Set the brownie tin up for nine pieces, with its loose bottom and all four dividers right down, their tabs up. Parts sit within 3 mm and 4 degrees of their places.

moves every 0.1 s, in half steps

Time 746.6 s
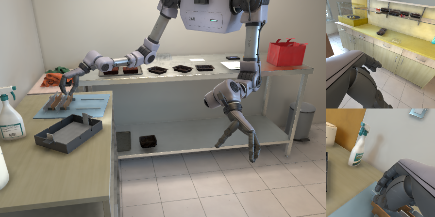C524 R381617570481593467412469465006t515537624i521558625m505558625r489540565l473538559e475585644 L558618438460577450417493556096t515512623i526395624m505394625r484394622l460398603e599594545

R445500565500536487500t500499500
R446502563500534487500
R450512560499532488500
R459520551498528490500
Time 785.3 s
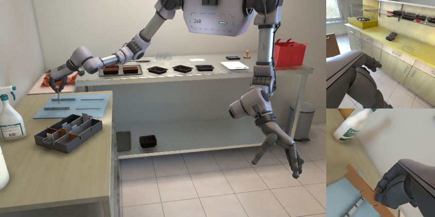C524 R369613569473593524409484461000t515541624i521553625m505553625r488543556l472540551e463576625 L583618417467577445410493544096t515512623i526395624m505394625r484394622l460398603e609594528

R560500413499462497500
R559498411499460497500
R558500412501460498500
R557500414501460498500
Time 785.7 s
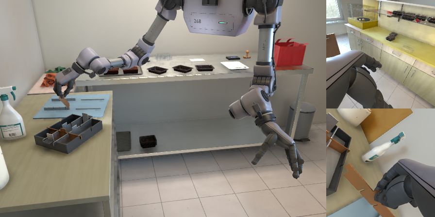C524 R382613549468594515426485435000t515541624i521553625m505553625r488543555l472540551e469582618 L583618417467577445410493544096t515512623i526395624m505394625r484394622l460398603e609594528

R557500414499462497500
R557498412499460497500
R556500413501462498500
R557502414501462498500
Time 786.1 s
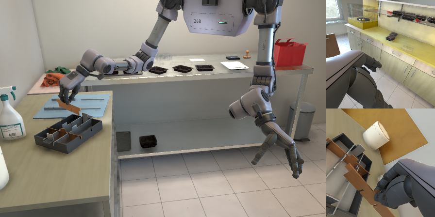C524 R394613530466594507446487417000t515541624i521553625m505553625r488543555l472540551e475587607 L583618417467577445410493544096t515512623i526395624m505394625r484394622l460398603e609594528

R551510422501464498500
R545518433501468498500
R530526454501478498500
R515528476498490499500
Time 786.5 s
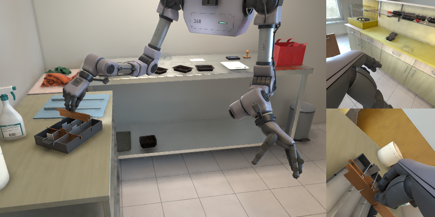C524 R403617516466594500465488407000t515541624i521553625m505553625r488543555l472540551e480589597 L583618417467577445410493544096t515512623i526395624m505394625r484394622l460398603e609594528

R505520494498496499500
hold
hold
hold
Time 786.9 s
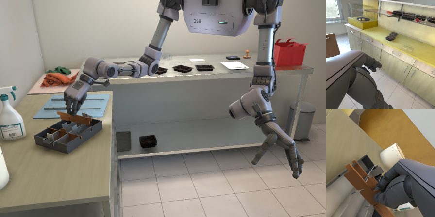C524 R404619515467594499467487406000t515541624i521553625m505553625r488543555l472540551e481589597 L583618417467577445410493544096t515512623i526395624m505394625r484394622l460398603e609594528

R500502500
R500506500501502498500
R499510502501504498500
R497510501501504498500
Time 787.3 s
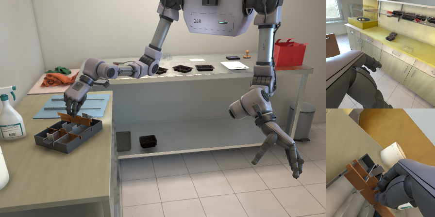C524 R404621516468595500465488407000t515541624i521553625m505553625r488543555l472540551e481589596 L583618417467577445410493544096t515512623i526395624m505394625r484394622l460398603e609594528

R499512502
R498510499
R500510500499500497500
R500510500t502520491
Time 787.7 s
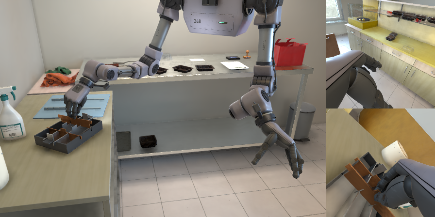C524 R404623516469595500465488407000t515541624i521553625m505553625r488543555l472540551e481589596 L583618417467577445410493544096t515512623i526395624m505394625r484394622l460398603e609594528

R498510499
R500512500
R500510500
R497510501
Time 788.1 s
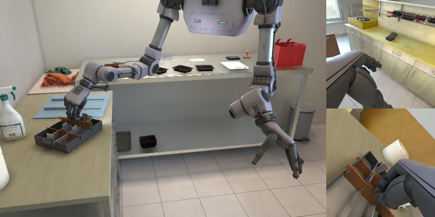C524 R404625516469595500465488407000t514541624i521553625m505553625r488543555l472540551e482589596 L583618417467577445410493544096t515512623i526395624m505394625r484394622l460398603e609594528

R497512501
R500510500
R503512499501500503500
R503512499
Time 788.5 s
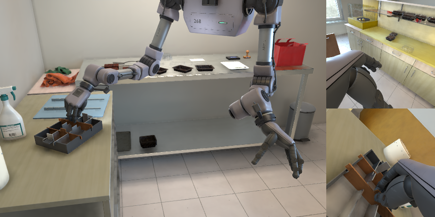C524 R404628516468595500465488407000t514541624i521553625m505553625r488543555l472540551e482589596 L583618417467577445410493544096t515512623i526395624m505394625r484394622l460398603e609594528

R503512499503500503500
R503510499502500505500
R501510498
R500510500
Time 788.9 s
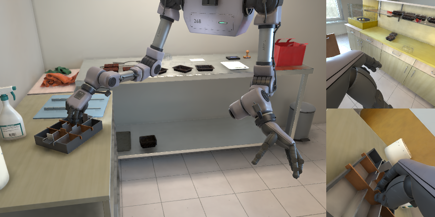C524 R404630515466594501465488407000t514541624i521553625m505553625r488543555l472540551e484590595 L583618417467577445410493544096t515512623i526395624m505394625r484394622l460398603e609594528

R500508500
hold
hold
hold
Rt501510496i500494498m500495497
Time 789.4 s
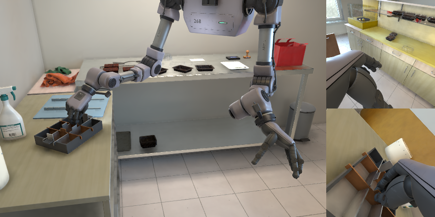C524 R404631515466594501465488407000t514541624i521553625m505553625r488543555l472540551e484590595 L583618417467577445410493544096t515512623i526395624m505394625r484394622l460398603e609594528

R500498500t499500500i500499500m500499500
Rt500499500i500501500m500501500
R500496500m500501500
Ri500501500m500501500
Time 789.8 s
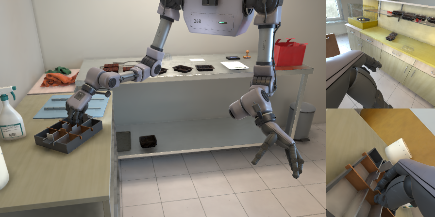C524 R404631515466594501465488407001t514538624i521555625m505554625r488543555l472540551e484590595 L583618417467577445410493544096t515512623i526395624m505394625r484394622l460398603e609594528

Rt500500499i500501500m500501500
Rt500498500i500503500m500503500
Rt500497500
Rt500498500r500499502l500499501
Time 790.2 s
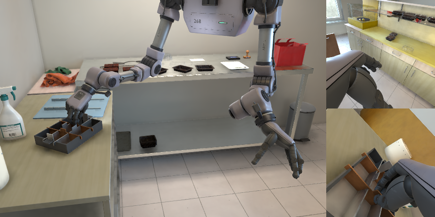C524 R404630515466594501465488407005t514537624i521557625m505557626r488543555l472540551e484590595 L583618417467577445410493544096t515512623i526395624m505394625r484394622l460398603e609594528

R500498500m500501500r500499505l500499504
R500486500t501500500r500497506l500499504
R500470500t501498501i500502500m500502500r500498506l500499505
R504448502t501495501i500505500m500505500r500499505l500499504
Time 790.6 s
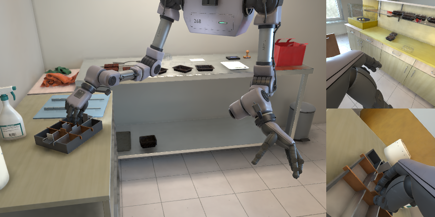C524 R404627515466594501465488407008t515535624i521558625m505558626r489540562l473539556e484590595 L583618417467577445410493544096t515512623i526395624m505394625r484394622l460398603e609594528

R513432506t500492500i501508500m500508500r500500504l500499504
R534424516t500491500i501509500m500509500
R553424523
R561434526
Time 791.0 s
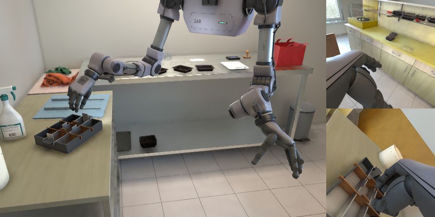C524 R410612518466594501465488407026t515526625i522568625m505568625r489540566l473538559e485591599 L583618417467577445411493544096t515512623i526395624m505394625r484394622l460398603e609594528

R555446523
R543460518
R528472511
R514486504
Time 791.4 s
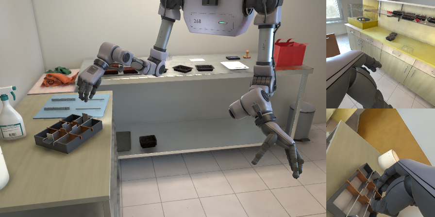C524 R420604522466594501465488407028t515525625i522569625m505569626r489540566l473538559e490592601 L583618417467577445410493544096t515512623i526395624m505394625r484394622l460398603e609594528

hold
R500500500
hold
hold
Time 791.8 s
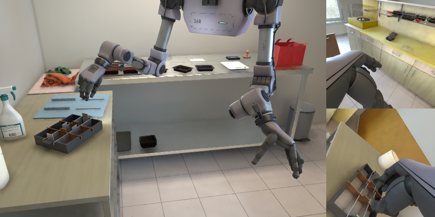C524 R420603522466594501465488407028t515525625i522569625m505569626r489540566l473538559e490592601 L583618417467577445410493544096t515512623i526395624m505394625r484394622l460398603e609594528

hold
hold
hold
hold
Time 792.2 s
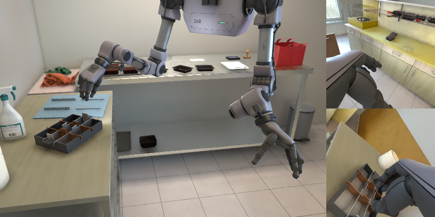C524 R420603522466594501465488407028t515525625i522569625m505569626r489540566l473538559e490592601 L583618417467577445410493544096t515512623i526395624m505394625r484394622l460398603e609594528

done
